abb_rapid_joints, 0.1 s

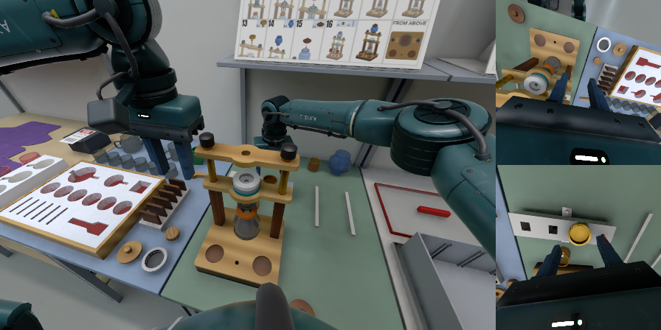R joints 98 1 -112 52 -71 77 37, 575 -16 879, 1 0 -100, 18 -98 0, 66. L joints 121 46 -91 119 -61 98 -113, 340 156 1072, 0 0 -100, 14 99 0, 38. Torso joints 337. Base. Head 6 39. Camera 115 9 1276, 77 8 -63, 10 -99 0
T_ROB_R: MoveAbsJ [97.6,1.5,-112.3,52.2,-70.6,77.4,36.7], vmax, fine, tool0;
T_ROB_R: g_MoveTo 65.9;
T_ROB_L: MoveAbsJ [121.2,45.9,-91.2,119.3,-60.6,97.6,-113.0], vmax, fine, tool0;
T_ROB_L: g_MoveTo 37.7;
Set_torso [336.6];
Set_base [0.0,0.0,0.0];
Set_head [6.0,39.1];

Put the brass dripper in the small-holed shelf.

T_ROB_R: MoveAbsJ [96.6,1.5,-112.6,51.6,-71.3,76.5,34.6], vmax, fine, tool0;
T_ROB_L: MoveAbsJ [120.6,56.5,-91.5,123.4,-62.5,100.4,-113.4], vmax, fine, tool0;
